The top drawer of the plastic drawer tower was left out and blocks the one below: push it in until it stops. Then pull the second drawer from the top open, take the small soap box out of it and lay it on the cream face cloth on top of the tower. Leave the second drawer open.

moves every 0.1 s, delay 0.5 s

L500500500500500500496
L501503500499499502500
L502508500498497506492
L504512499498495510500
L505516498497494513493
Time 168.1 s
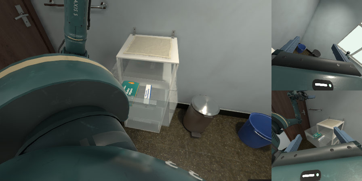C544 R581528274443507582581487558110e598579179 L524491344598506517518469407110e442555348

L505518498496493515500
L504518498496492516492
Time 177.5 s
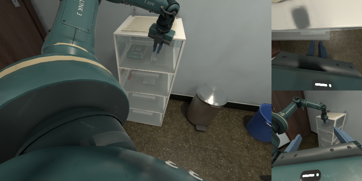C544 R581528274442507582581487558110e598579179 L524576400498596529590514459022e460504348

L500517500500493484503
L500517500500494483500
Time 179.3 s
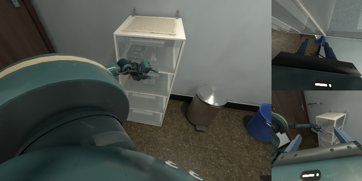C544 R581528274443507582581487558110e598579179 L523609395575548546555417497055e422578324

L496515504500493484500
L499512511500495486500
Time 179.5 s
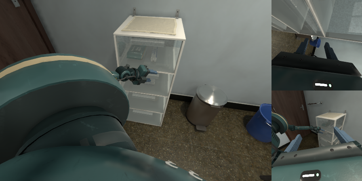C544 R581528274443507582581487558110e598579179 L523612395578538549544410500059e422581321

L502509519500496489500
L504507523
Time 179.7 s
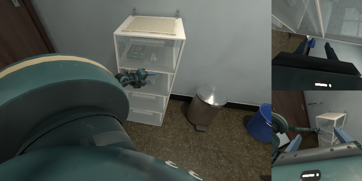C544 R581528274443507582581487558110e598579179 L523615395580528553532405502062e422578323

L505504523500499499497
L504502521
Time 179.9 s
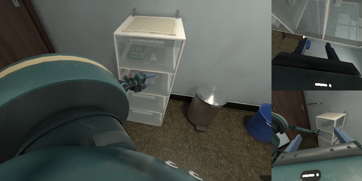C544 R581528274443507582581487558110e598579179 L522619396580519557520402504063e423576326

L503502518
L502501511
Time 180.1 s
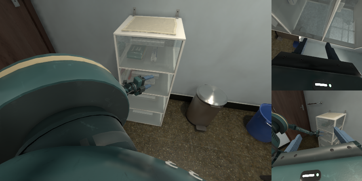C544 R581528274443507582581487558110e598579179 L522621399579511560510401504063e427578329

hold
hold
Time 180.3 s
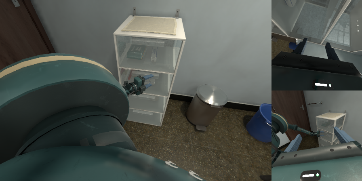C544 R581528274443507582581487558110e598579179 L523623404579508561507400505062e431578331

hold
L500497500500500500460
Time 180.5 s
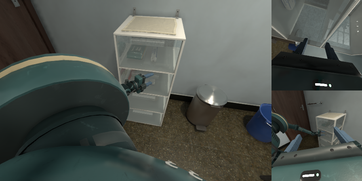C544 R581528274443507582581487558110e598579179 L524623408579508561507400505060e434578333

L500494500500500500460
L500496500500500500460
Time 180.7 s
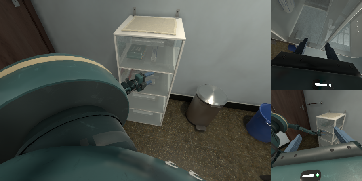C544 R581528274443507582581487558110e598579179 L524623410579508561507400505060e435578334

L500499498500500500460
L498500492500500500464
L496504484
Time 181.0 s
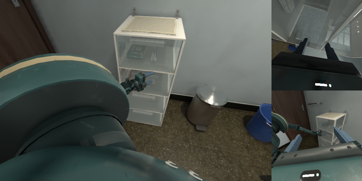C544 R581528274443507582581487558110e598579179 L524623410579508561507400505059e434578334

L495505478
L494505473
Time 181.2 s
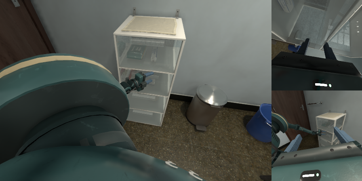C544 R581528274443507582581487558110e598579179 L524622410579508561507400505041e434577334

L492505466e481504481
L491505460e478505476
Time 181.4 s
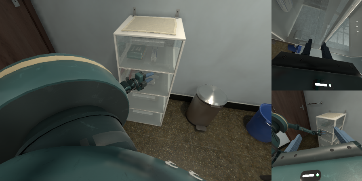C544 R581528274443507582581487558110e598579179 L524621410579507561506400504026e433577333

L490505457e478504474
L490505456e479502474
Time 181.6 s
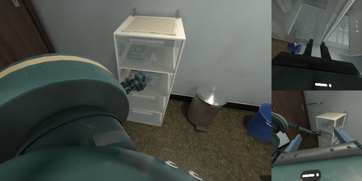C544 R581528274443507582581487558110e598579179 L523621406578507562506400504026e430578331

L490505456e480501474
L490504456e482500474
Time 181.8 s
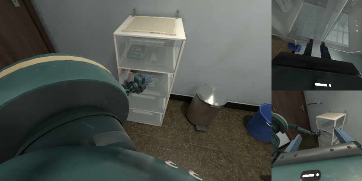C544 R581528274442507582581487558110e598579179 L522621400578507562506400504026e426579327

L490504456498501501500e483499474
L490504457e484498474
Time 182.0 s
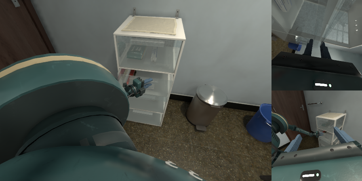C544 R581528274442507582581487558110e598579179 L520621391578507562506400504026e421580321

L490504456
L490504457
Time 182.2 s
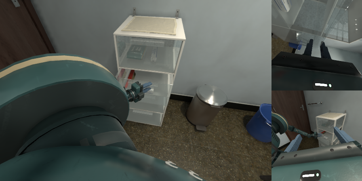C544 R581528274442507582581487558110e598579179 L518621382578507562506400504026e417580315

L490504458
L490503460
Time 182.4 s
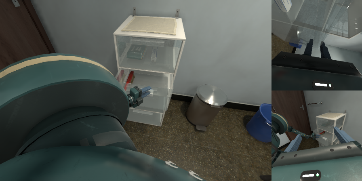C544 R581528274442507582581487558110e598579179 L516621372578507562506400504026e413580309

L491503467
L493503474499500502500
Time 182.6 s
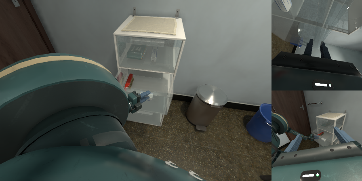C544 R581528274442507582581487558110e598579179 L514621363578507562506400504026e410580303

L494503480
L495503485
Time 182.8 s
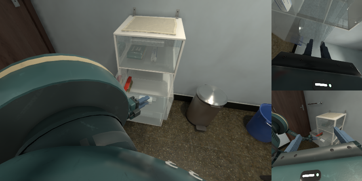C544 R581528274442507582581487558110e598579179 L512621354579507562505400504026e407579298

L496503492
hold
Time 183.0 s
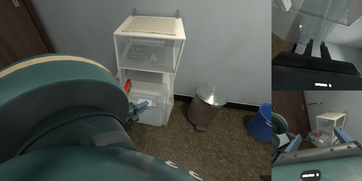C544 R581528274442507582581487558110e598579179 L511621345579506561505400504025e405577295

hold
L498504500
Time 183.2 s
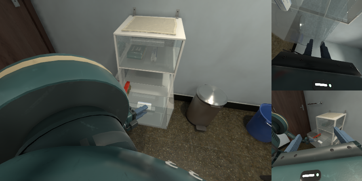C544 R581528274442507582581487558110e598579179 L510621340579505561504400504025e404577293

L498504500498500504525
hold
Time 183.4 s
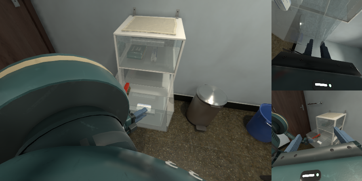C544 R581528274443507582581487558110e598579179 L509621338579505561503400503025e404577292

hold
hold
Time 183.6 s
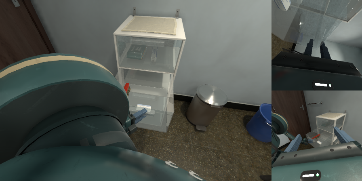C544 R581528274443507582581487558110e598579179 L509621337579504561503400503025e404577292

hold
hold
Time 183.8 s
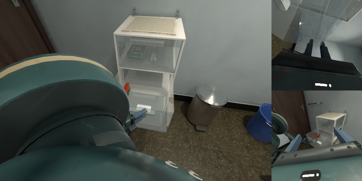C544 R581528274443507582581487558110e598579179 L509621337579504561503400503028e404577292

L500499498500500501511
L500498487502502502500
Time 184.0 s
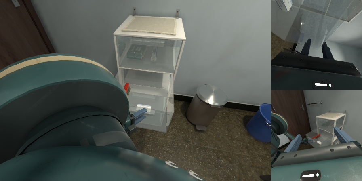C544 R581528274443507582581487558110e598579179 L508622337579507561505400505046e404576292

L503494476504504503521
L515482478506506505500
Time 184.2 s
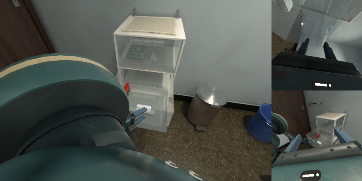C544 R581528274443507582581487558110e598579179 L508622337579508561506400505050e403576292

L528472486507508506511
L530471494506509506500
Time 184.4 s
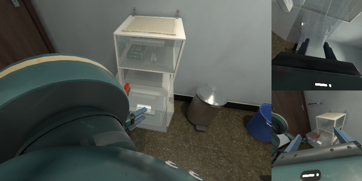C544 R581528274443507582581487558110e598579179 L508622337579508561507400505052e403576291

L526475499506508505500e508515484
L524476501506507504505e509514493
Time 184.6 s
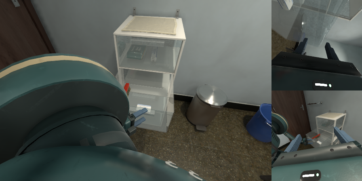C544 R581528274443507582581487558110e598579179 L509621332580508559509400502070e402575290

L523476506507508505500e506502530
L521478511509511508500e503483566
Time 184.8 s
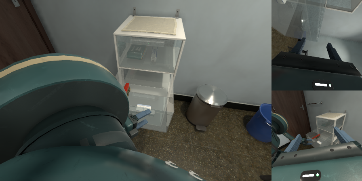C544 R581528274443507582581487558110e598579179 L515615328583509555514401496081e403576287

L513487516510513509500e502472565
L503496520510513509500e501472543
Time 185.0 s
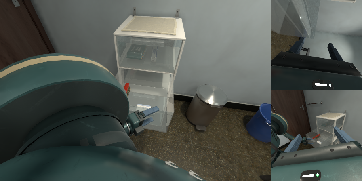C544 R581528274443507582581487558110e598579179 L521609328586511550518402491081e404579283

L496501523510512509500e498479521
L494503525511512509500
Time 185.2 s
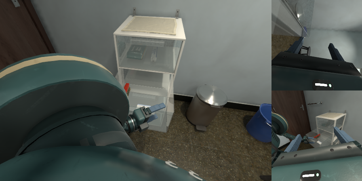C544 R581528274443507582581487558110e598579179 L526604329588511545520403485086e406580289

L492505526511512509500
L491506525510512508500
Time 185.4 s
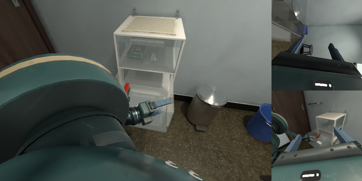C544 R581528274443507582581487558110e598579179 L529600333592514537525407475086e406574304

L491505525510512508500
L491505525510512509500
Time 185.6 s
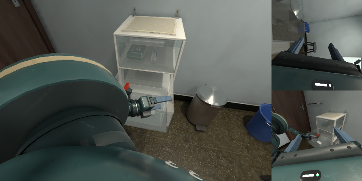C544 R581528274443507582581487558110e598579179 L529600337594518530528411465086e406569309

L491505525510512509500
L491505525510512509500
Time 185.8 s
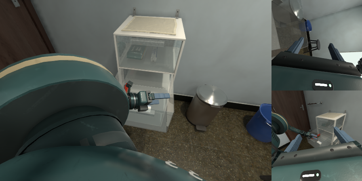C544 R581528274443507582581487558110e598579179 L527601343595523522531416455086e406569309

L491505525510512509500
L491506526511513509500
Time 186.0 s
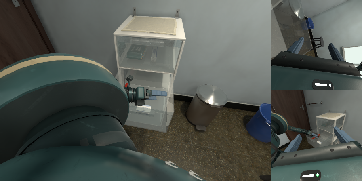C544 R581528274443507582581487558110e598579179 L525602349595527516531422445086e407573307

L490507525511513509500
L490508523510512509500
